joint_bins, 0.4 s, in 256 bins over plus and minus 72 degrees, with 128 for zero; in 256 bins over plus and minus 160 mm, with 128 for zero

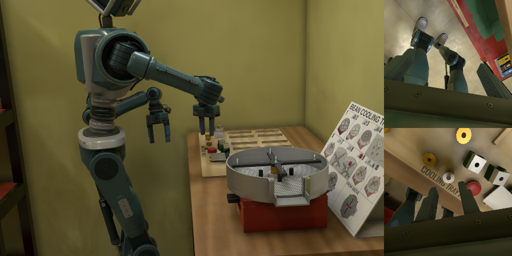R joints 64 12 -86 90 -115 89 42, 409 16 83, 0 0 -100, 58 -81 0, 36. L joints -22 14 -12 135 22 -105 50, 227 156 37, 0 -24 -97, 44 -87 22, 110. Torso joints 485. Base. Camera -132 -1695 549, 26 94 -24, 96 -28 -5

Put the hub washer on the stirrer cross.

123 127 124 121 123 121 125 84 128 128 128 128 128 128 128 255 128 128 128 128
